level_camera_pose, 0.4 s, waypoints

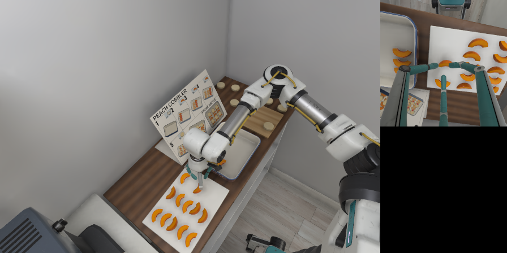R -21 907 444, 0 100 0, -85 1 -53, 33, tips 0 -23 199, 20 11 199, -20 12 199. Base. Camera 989, -6 77 64, 100 7 0
R495727361500600500415501447033t500500500i500500500m500500500 B500500500

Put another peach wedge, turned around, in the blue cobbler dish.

R492732357500600500401500487033
